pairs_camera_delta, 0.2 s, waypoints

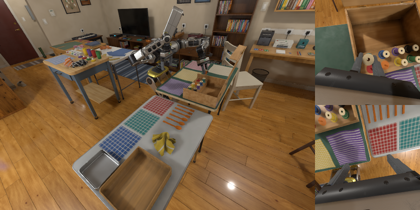R 77 -324 1086, 7 77 64, -58 55 -60, 110. L 452 -309 1229, 32 92 21, -85 37 -36, 27. Base. Camera 728, -7 -77 -63

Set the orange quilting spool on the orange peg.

R: position x=+0 y=+0 z=+0 | L: position x=-43 y=+15 z=-13 rotation rx=-0.5 ry=-0.4 rz=-0.3 grip=-27
